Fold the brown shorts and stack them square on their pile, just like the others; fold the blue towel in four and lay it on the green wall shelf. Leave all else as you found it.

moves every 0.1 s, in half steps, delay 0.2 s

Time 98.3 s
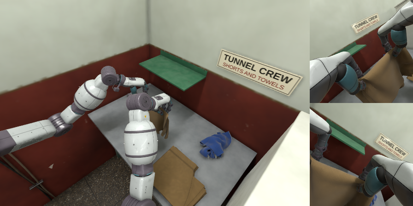C542 R513659409523595520575470559003t521539654i531562655m506564655e484687292 L482659441532595505414531460003t520460653i526437655m506437654e356686403

hold
hold
hold
hold
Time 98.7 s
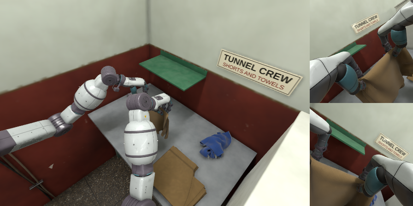C542 R513659409523595520575470559003t521539654i531562655m506564655e484687292 L482659441532595505414531460003t520460653i526437655m506437654e356686403

R513498491 L513498491
R526498482 L526498482500500503500
R540498474498502501500 L539498472
R547498469e522492475 L546496468
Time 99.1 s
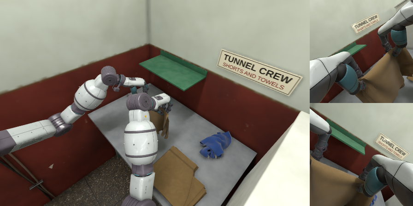C542 R514659408523595520575470559003t521539654i531562655m506564655e485687291 L483659440532595505414531460003t520460653i526437655m506437654e357686403

R552496466498500501500 L549498466500500503500
R555496464498500504500 L552496463
R557496463 L554494462500498503500
R557496463 L555498459498498504500
